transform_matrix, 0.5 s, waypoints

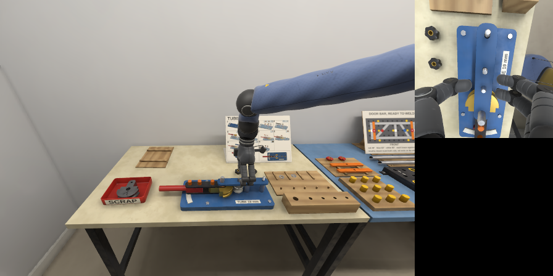R 722 8 108, 1 -2 -100, -96 -28 0, 45, tips 0 -35 159, 15 33 160, -15 33 160. Base. Camera 145 21 585, 86 23 -44, 26 -97 0
matrix: 0.282 -0.959 0.010 0.722 -0.959 -0.282 -0.024 0.008 0.026 -0.003 -1.000 0.108; gripper: 0.045; thumb: 0.000 -0.035 0.159; index: 0.015 0.033 0.160; middle: -0.015 0.033 0.160
base: 0.000 0.000 0.000

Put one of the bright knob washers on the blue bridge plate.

matrix: 0.283 -0.959 0.010 0.798 -0.959 -0.283 -0.025 -0.079 0.026 -0.002 -1.000 0.149; gripper: 0.046; thumb: 0.000 -0.034 0.159
